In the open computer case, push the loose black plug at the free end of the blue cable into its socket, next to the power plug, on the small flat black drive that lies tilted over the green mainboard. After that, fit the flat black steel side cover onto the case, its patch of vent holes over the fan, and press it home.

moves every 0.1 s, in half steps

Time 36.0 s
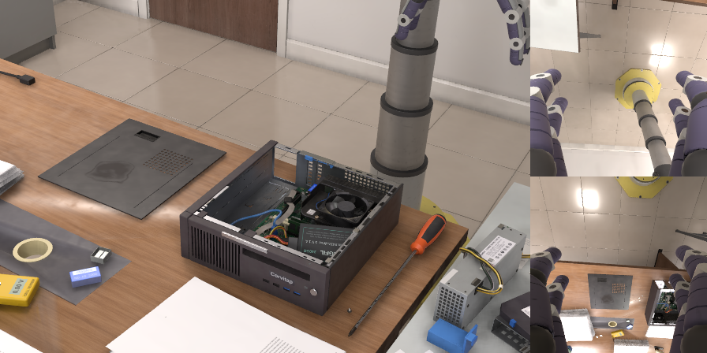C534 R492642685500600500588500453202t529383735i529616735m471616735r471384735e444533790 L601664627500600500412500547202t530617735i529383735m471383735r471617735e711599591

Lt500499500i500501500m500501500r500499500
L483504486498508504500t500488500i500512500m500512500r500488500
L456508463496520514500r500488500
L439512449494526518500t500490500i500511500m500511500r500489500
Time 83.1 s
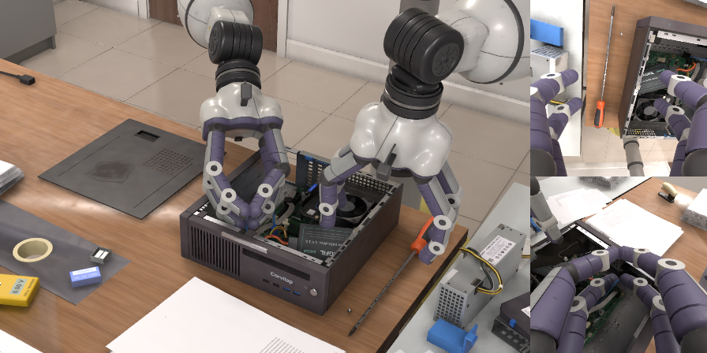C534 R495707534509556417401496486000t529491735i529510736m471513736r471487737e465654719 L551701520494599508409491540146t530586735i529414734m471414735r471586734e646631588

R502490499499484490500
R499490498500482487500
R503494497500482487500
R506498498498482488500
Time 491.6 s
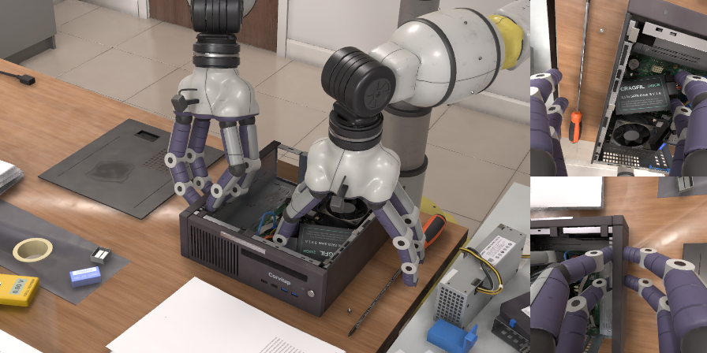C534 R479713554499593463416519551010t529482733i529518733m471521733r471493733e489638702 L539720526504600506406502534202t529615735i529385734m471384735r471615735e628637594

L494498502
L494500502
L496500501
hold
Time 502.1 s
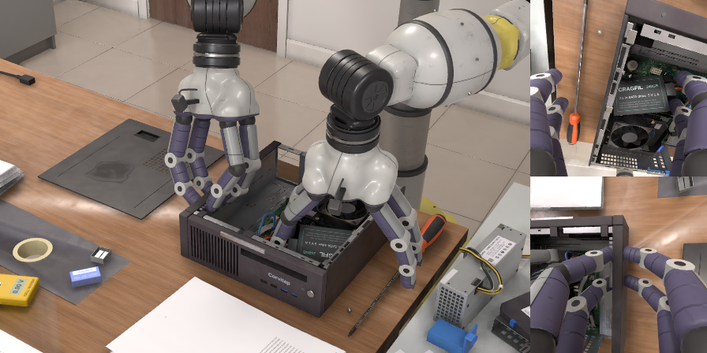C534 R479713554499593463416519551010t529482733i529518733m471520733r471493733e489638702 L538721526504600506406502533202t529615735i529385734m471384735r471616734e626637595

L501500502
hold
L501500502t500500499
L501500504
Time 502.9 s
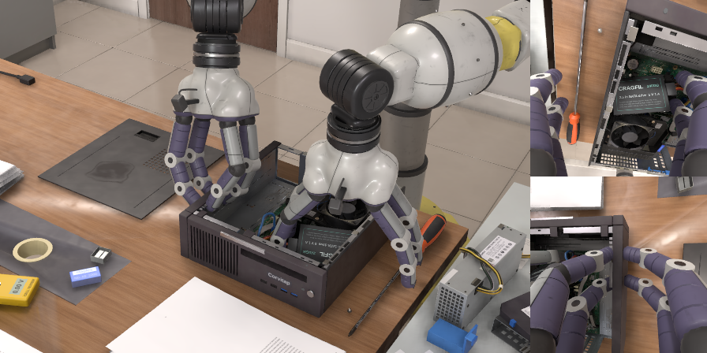C534 R479713554499593463416519551010t529482733i529518733m471521733r471493733e489638702 L538722526504600506406502533202t530616734i529385734m471384735r471616734e627637595

Lt500499501
hold
hold
L503502500
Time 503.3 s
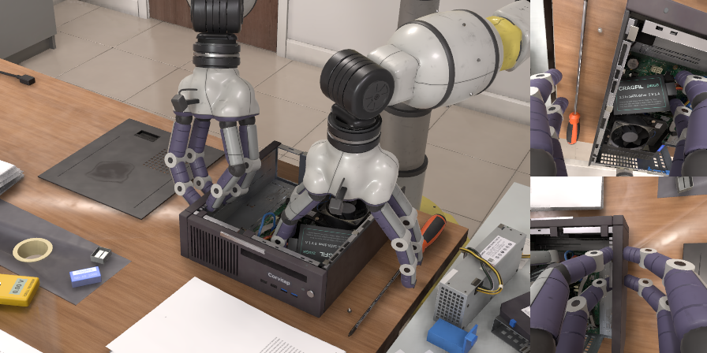C534 R479713554499593463416519551010t529482733i529518733m471521733r471493733e489638702 L538722526504600506406501533202t530616735i529385734m471384735r471616734e628637595

hold
Lr500499500
L500502500
hold
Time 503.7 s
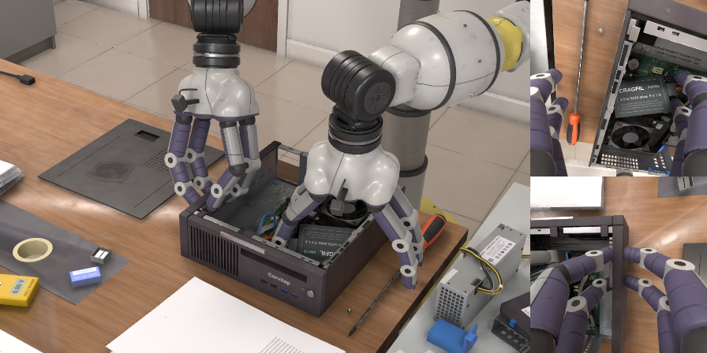C534 R479713554499593463416519551010t529482733i529518733m471521733r471493733e489638702 L538722526503600506406501533202t530616735i529385734m471384735r471615734e628637594

L501502502
Lt500498500
hold
hold
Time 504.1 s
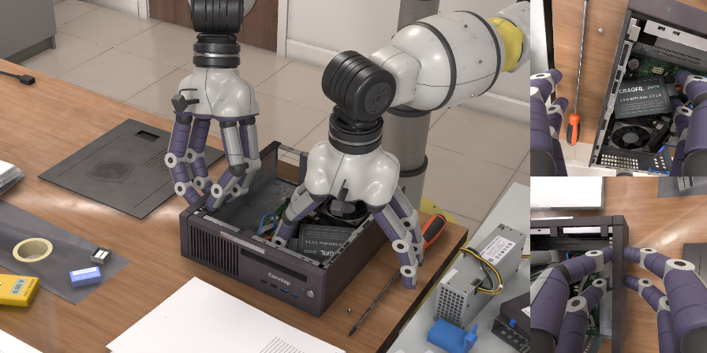C534 R479713554499593463416519551010t529482733i529518733m471520733r471493733e489638702 L539722526503600506406501533202t530615734i529385734m471384735r471615734e628638594

Lt499498501
hold
hold
hold
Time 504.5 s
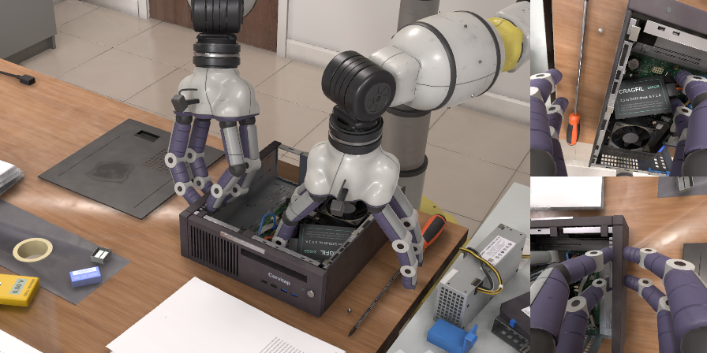C534 R479713554499593463416519551010t529482733i529518733m471520733r471493733e489638702 L538722526503600506406501533202t529615734i529385734m471384735r471615734e628638594

L503498500
L503496500t500499501
L500496500
L500496500
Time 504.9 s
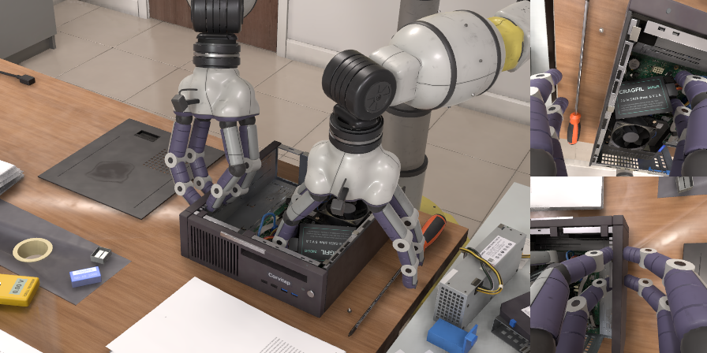C534 R479713554499593463416519551010t529482733i529518733m471520733r471493733e489638702 L539722526504600506406501533202t529615735i529385734m471384735r471615734e628637594

L500496500
L500494500
L498494501
L498494501
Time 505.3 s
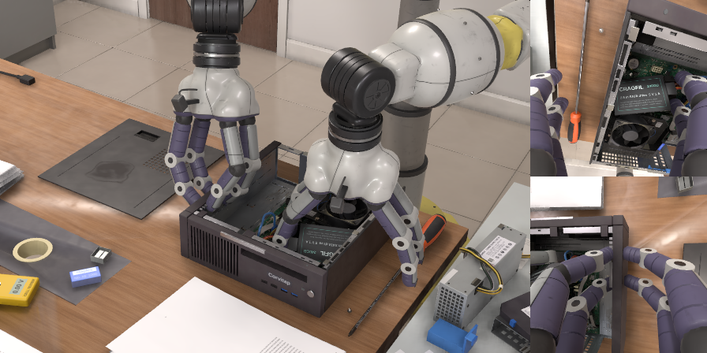C534 R479713554499593463416519551010t529482733i529518733m471520733r471493733e489638702 L538721526504600506406502533202t529615735i529385734m471384735r471615734e628637594

L498494501
L497494503
L497496505t500500499
L495498507t500501499
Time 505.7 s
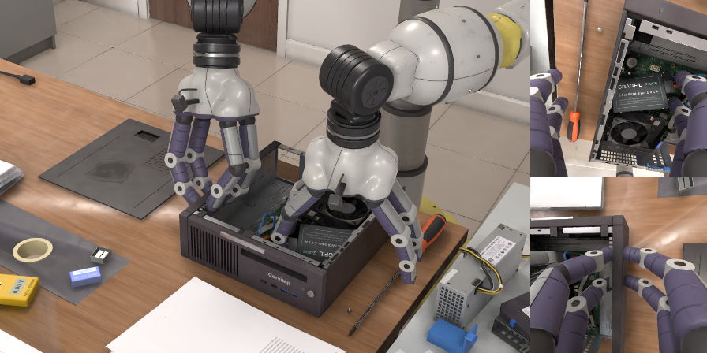C534 R479713554499593463416519551010t529482733i529518733m471520733r471493733e489638702 L538720527504600506406502533202t529614735i529385734m471384735r471615734e628636594

L497500505
L495500507
L497500505
L498498504
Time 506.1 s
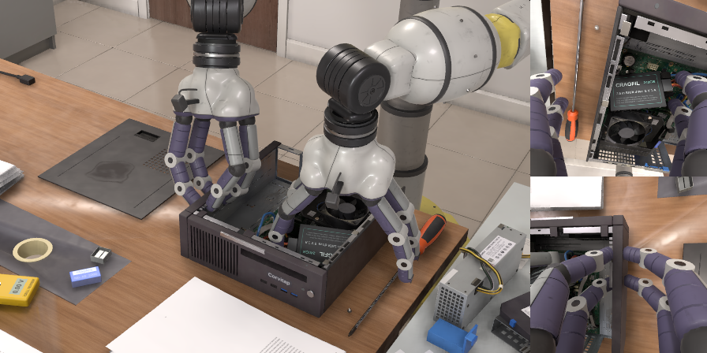C534 R479713554499593463416519551010t529482733i529518733m471521733r471493733e489638702 L537720528504600506406502533202t529615735i529385734m471384735r471615734e627637595

hold
hold
hold
L500502500
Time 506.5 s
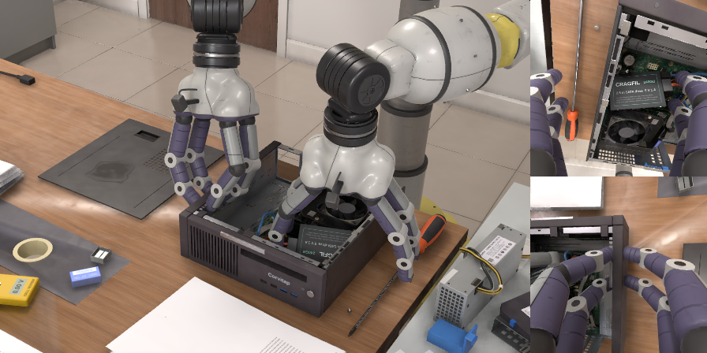C534 R479713554499593463416519551010t529482733i529518733m471520733r471493733e489638702 L537720528504600506406502533202t529615735i529385734m471384735r471615734e628636595

hold
L500504500
hold
L502504499
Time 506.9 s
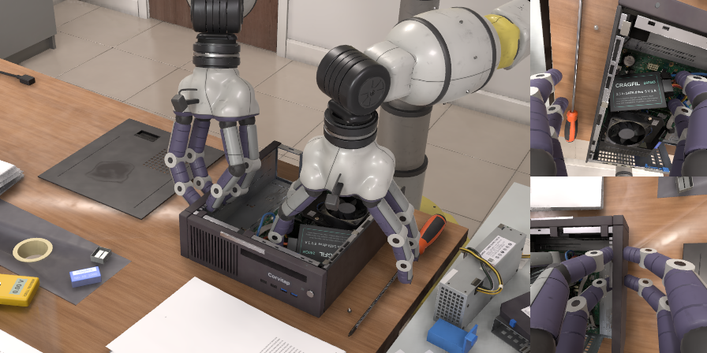C534 R479713554499593463416519551010t529482733i529518733m471521733r471493733e489638702 L537721528504600506406501533202t529615734i529385734m471384735r471615734e627637595

hold
L503504497
hold
L503504497
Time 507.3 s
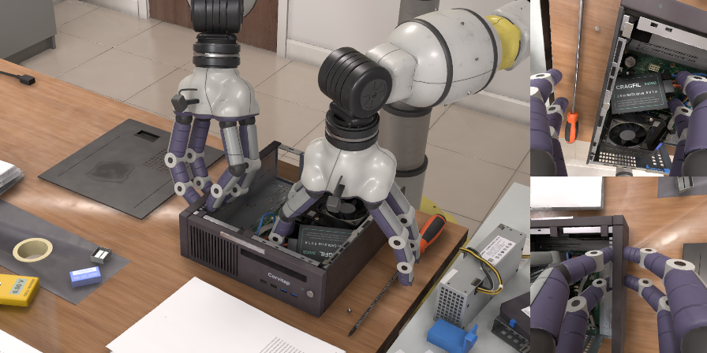C534 R479713554499593463416519551010t529482733i529518733m471521733r471493733e489638702 L537721527503600506406501533202t529616734i529385734m471384735r471615734e628637595

hold
L502504499t501499501
L500502497r500501501
L502502499
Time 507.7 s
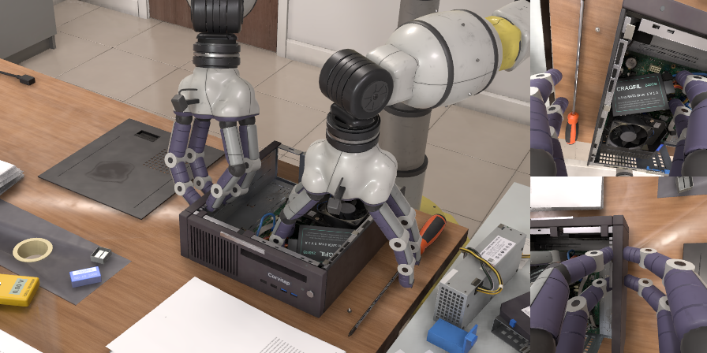C534 R479713554499593463416519551010t529482733i529518733m471520733r471493733e489638702 L537722527503600506406501534202t530616735i529385734m471384735r471616735e627637595

hold
hold
Lt500498500r500499500
hold
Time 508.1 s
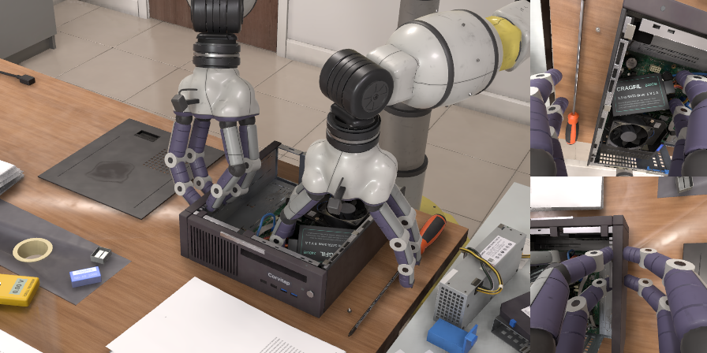C534 R479713554499593463416519551010t529482733i529518733m471520733r471493733e489638702 L538722527503600506406501533202t530616734i529385734m471384735r471616735e628637595

Lr500499499
L503500500t499498501
L504500499
hold
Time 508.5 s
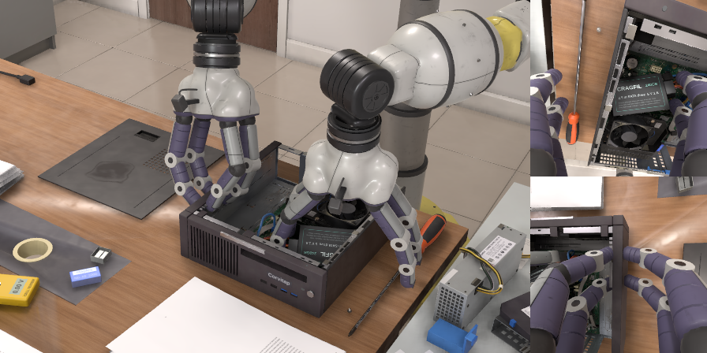C534 R479713554499593463416519551010t529482733i529518733m471520733r471493733e489638702 L538722527503600506406501533202t529616734i529385734m471384735r471615734e628637594

L504502499
Lt500497501
L506500501
L506500501t500496501
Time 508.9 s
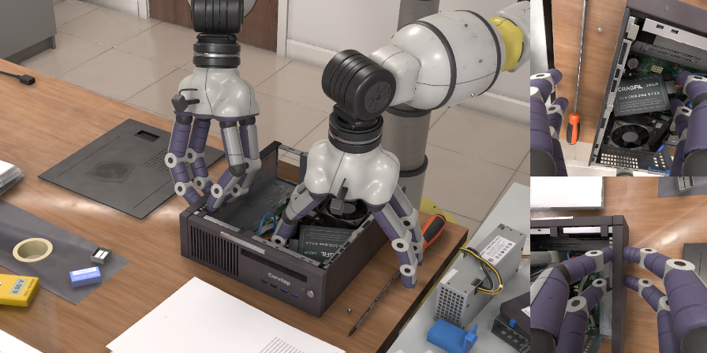C534 R479713554499593463416519551010t529482733i529518733m471520733r471493733e489638702 L539722527503600506406501533202t529617734i529385734m471384735r471616734e629637594

hold
L504502499r500499501
L504500499t500495502
hold
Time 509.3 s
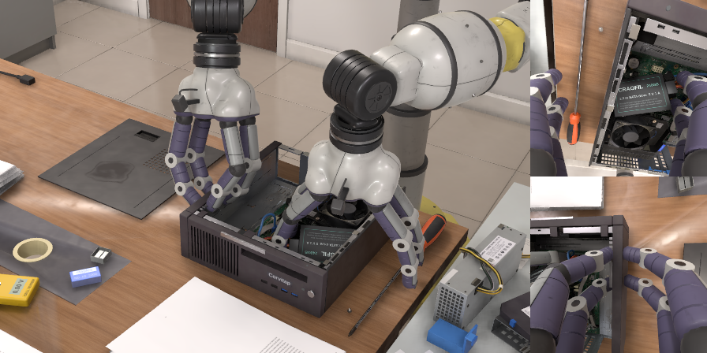C534 R479713554499593463416519551010t529482733i529518733m471520733r471493733e489638702 L539722527503600506406501533202t529617734i529385734m471384735r471616734e629637594

L504500499t500494502
hold
Lt500493502
L506502501r500498501
hold
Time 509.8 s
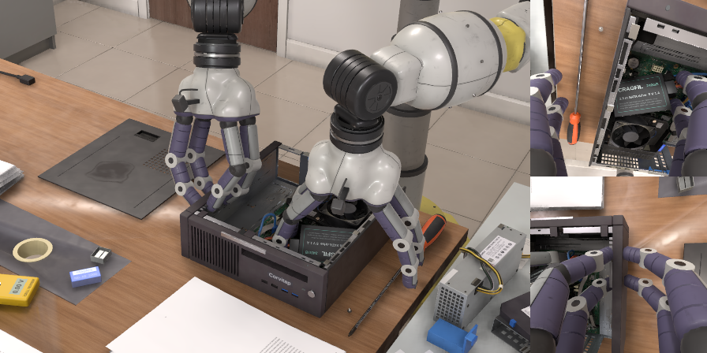C534 R479713554499593463416519551010t529482733i529518733m471520733r471493733e489638702 L539722527503600506406501533202t530616734i529385734m471384735r471615735e629638594

L507502499r500498500
L509502498500500497500t500493502
L509502498499500496500r500499500
L509502498
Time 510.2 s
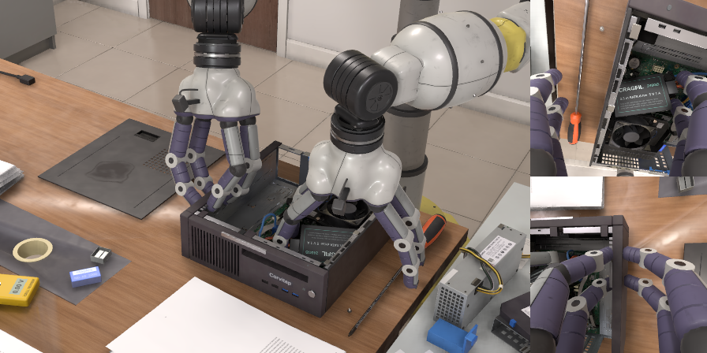C534 R479713554499593463416519551010t529482733i529518733m471520733r471493733e489638702 L539722527504600506406501533202t530617734i529385734m471384735r471615734e630638594

L509502498
L512504498t499491503
hold
L512504498499498496500
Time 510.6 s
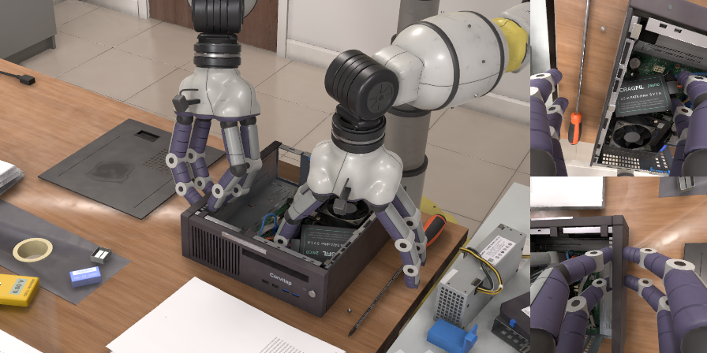C534 R479713554499593463416519551010t529482733i529518733m471520733r471493733e489638702 L540722527504600506406501533202t529618734i529385734m471384735r471615734e630638594

Lt500489504
Lr500499501
Lt500488504
hold
Lt500487504
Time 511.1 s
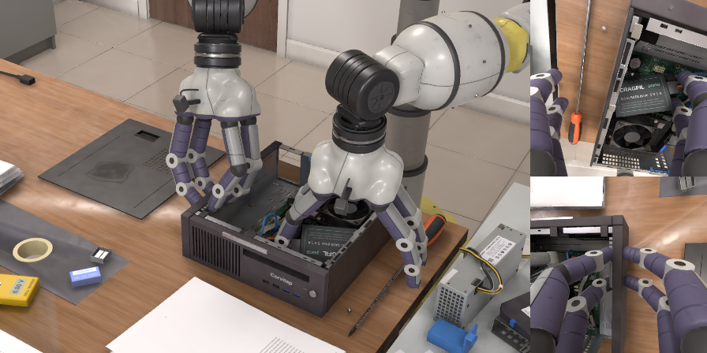C534 R480713554499593463416519551010t529482733i529518733m471520733r471493733e489638702 L540722527504600506406501533202t530618734i529385734m471384735r471615735e631638593

L509504498r500499500
L512506498t500486504e494510502
L513506497e496506501
L513506497499500493500t499486505e494502505
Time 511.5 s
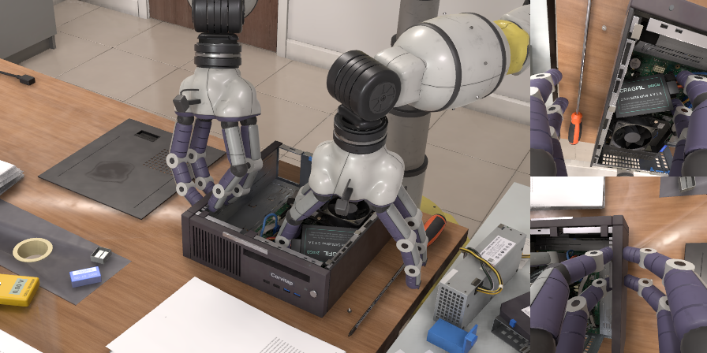C534 R480713554499593463416519551010t529482733i529518733m471520733r471493733e489638702 L540722526503600506406501533202t530617734i529385734m471384735r471615735e631639593

L516506497t499486505e493500504
Lt499485505
L516508497t499484505
L516508497
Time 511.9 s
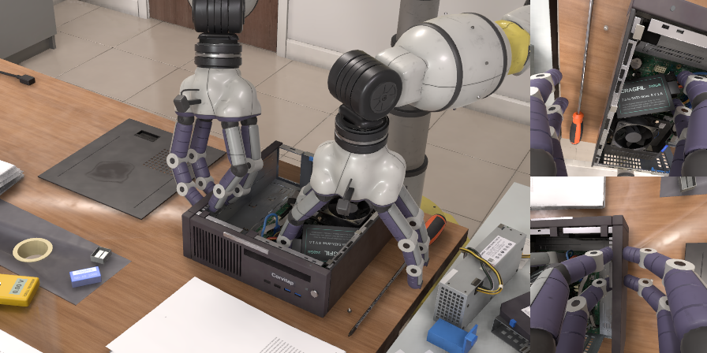C534 R480713554499593463416519551010t529482733i529518733m471520733r471493733e490638702 L541722526503600506406501533202t530618734i529385734m471384735r471616735e632639593

L517510499498498491500t499483505
L517510499t499482505
L519510497498500491500t499481505
hold
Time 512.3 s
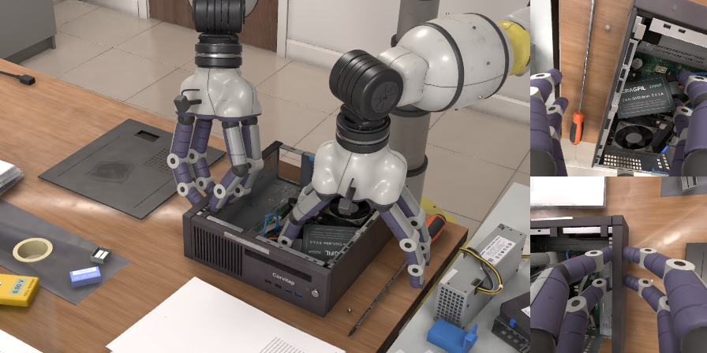C534 R480713554499593463416519551010t529482733i529518733m471520733r471493733e490638702 L542722527504600505406502533202t529619733i529385734m471384735r471616734e633639593

L517510496t499479506
Lt500478506r500498500
hold
Lt500477506
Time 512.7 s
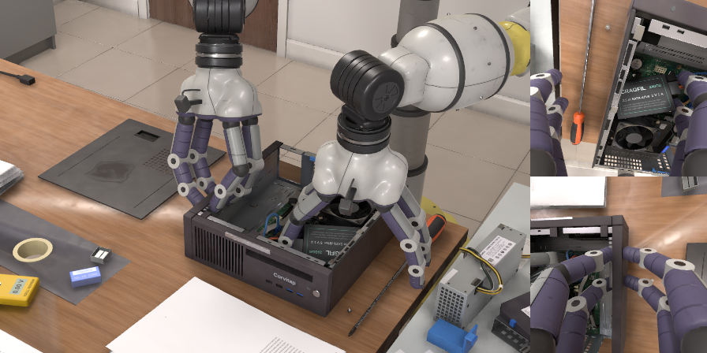C534 R480713554499593463416519550010t529482733i529518733m471520733r471493733e490638702 L542722526503600506406501533202t530618733i529385734m471384735r471615734e633639593

hold
R486496502 L516510497t499477506
L516510497498498488500t499477506r500499501
R484496503m501465483r501525488 L519510497
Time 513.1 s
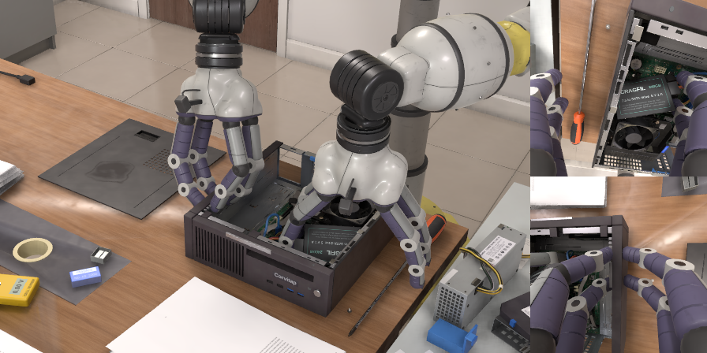C534 R481713554500593463416519550010t529482733i529518732m471520733r471493733e490638702 L542722527504600505406502533202t529617734i529385734m471384735r471615734e633639593

Lt499477507
R481496503 L519512497t499476507
Rt500529486m500463481r500536478 L520512496498498488500
R480494504
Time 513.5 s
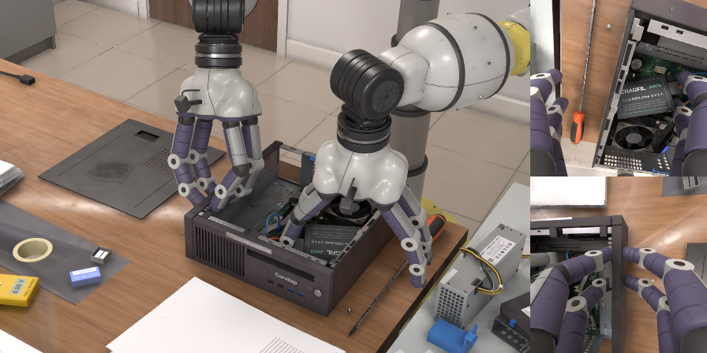C534 R480713554500593463416520550010t529481734i529517732m471520733r471493733e490638702 L542722527504600505405502532202t529617734i529385734m471384735r471615735e634639593

R478494502 L520514496t500475507
R477494504 L520514496498498488500t500474507
L520514496
R477494504 L520514496498498486500
